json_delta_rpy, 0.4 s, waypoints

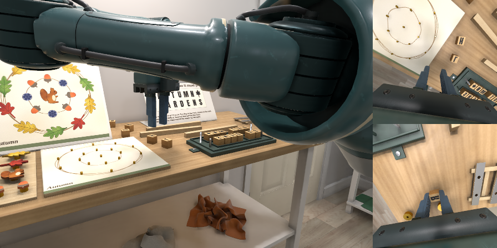R 450 -237 29, 0 0 -100, 100 0 0, 23. L 407 243 93, 0 1 -100, 37 -93 -1, 28. Base. Camera -133 480 234, 83 -49 -25, -51 -86 2

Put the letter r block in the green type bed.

{"right": {"position": {"x": -10.4, "y": 28.5, "z": 43.4}, "rotation": {"roll": 0.0, "pitch": -0.1, "yaw": 23.8}, "grip": 0.00}, "left": {"position": {"x": -0.2, "y": 0.2, "z": 0.2}, "rotation": {"roll": 0.2, "pitch": 0.2, "yaw": 0.0}}, "base": {"forward": 0.1, "left": 0.0, "turn_left": 0.0}}
